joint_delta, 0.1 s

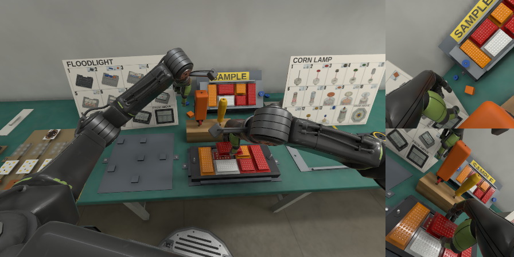R joints 76 33 -75 127 51 -91 71, 411 -45 99, -4 0 -100, 96 28 -4, 39, tips 15 19 125, 24 73 125, 7 73 125, -10 43 56, -22 41 51. L joints 66 25 -49 92 32 -101 47, 588 155 124, -4 9 -100, -99 -13 2, 20, tips 15 -22 124, 16 -71 125, 6 -43 73, -10 -40 65, -21 -39 59. Torso joints 346. Base. Head 12 48. Camera 100 17 509, 65 14 -75, 21 -98 0

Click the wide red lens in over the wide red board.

R479472475482458499526485t501517497i499492498m500492498r500499500l501500500 L519438473356440554517505t500503501i499497500m500500501r500500501l500500500
